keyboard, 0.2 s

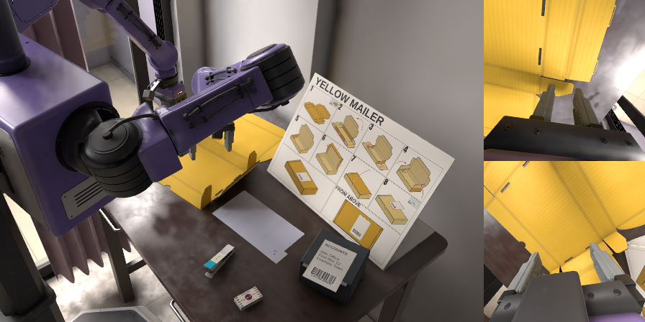R -83 858 997, -6 100 4, 92 4 39, 90. L -206 922 1218, 7 100 -5, -76 9 64, 34. Base. Camera 957, 0 67 74, 100 0 0

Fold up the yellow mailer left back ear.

R> a3 f27 w3 k1 q14 l2
